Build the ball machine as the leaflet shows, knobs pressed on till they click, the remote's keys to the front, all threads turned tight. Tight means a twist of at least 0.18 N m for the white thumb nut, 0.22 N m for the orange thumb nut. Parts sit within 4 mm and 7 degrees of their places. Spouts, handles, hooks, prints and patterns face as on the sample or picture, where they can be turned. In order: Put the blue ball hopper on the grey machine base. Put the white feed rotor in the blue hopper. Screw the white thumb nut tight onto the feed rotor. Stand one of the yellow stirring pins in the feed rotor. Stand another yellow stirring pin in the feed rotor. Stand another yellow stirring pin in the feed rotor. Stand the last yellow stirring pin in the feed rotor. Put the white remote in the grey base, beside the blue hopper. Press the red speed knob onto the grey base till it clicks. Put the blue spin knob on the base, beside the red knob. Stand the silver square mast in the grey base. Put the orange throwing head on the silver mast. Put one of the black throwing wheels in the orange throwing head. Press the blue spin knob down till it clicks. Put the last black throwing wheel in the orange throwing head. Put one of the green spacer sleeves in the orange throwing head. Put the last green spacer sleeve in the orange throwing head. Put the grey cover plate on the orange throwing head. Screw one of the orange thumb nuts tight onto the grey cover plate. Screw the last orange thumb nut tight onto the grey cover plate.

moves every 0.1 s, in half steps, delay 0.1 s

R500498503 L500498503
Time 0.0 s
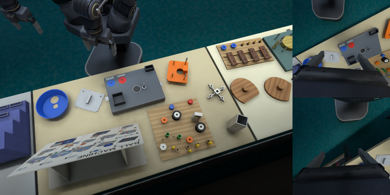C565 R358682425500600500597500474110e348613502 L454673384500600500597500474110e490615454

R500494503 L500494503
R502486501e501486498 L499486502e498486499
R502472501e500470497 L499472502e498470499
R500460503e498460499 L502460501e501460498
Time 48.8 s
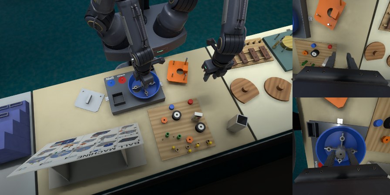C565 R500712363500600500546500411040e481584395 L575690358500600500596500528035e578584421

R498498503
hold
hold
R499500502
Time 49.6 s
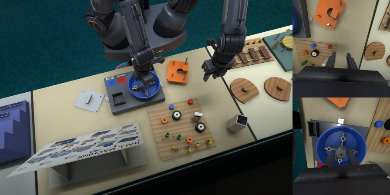C565 R500712364500600500559500419040e480584394 L575690358500600500596500528035e578584421

R499498502500388500500
R499498502500382500500
R499498502500384500500
R499498502500382500500
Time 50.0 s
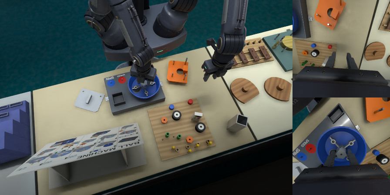C565 R500711364500600500600500491040e472584388 L575690358500600500596500528035e578584421

R499500502500384500500
R499500502500384500500
R499498502500384500500
R499498502500384500500
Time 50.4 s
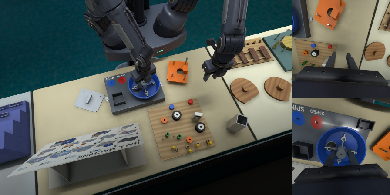C565 R500711364500600500572500570040e465585382 L575690358500600500596500528035e578584421

R499500502500382500500
R499500502500382500500
R499498502500382500500
R499498502500384500500
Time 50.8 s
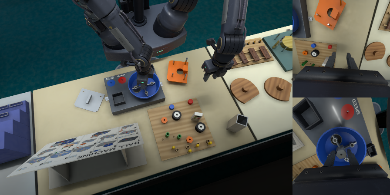C565 R500711364500600500492500600040e458588377 L575690358500600500596500528035e578584421

R499498502500382500500
R499500502500384500500
R499500502500384500500
R499500502500382500500
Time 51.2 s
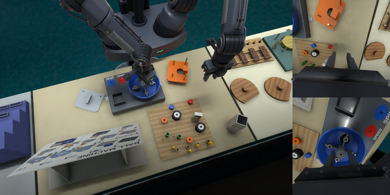C565 R500711364500600500418500558040e452591371 L575690358500600500596500528035e578584421

R499498502500384500500
R499498502500386500500
R499500502500382500500
R499500502500382500500
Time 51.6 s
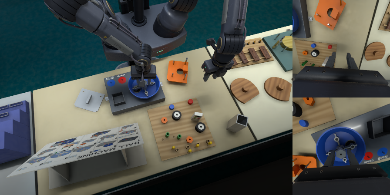C565 R500711364500600500403500476040e446596366 L575690358500600500596500528035e578584421

R499498502500382500500
R499498502500388500460
R499500502500432500500
hold
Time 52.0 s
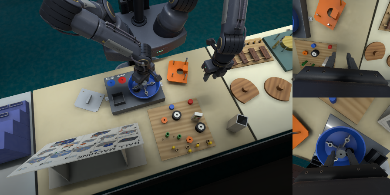C565 R500711364499600500445499417034e442600363 L575690358500600500596500528035e578584421

hold
hold
R500498500
R500498500500500500500
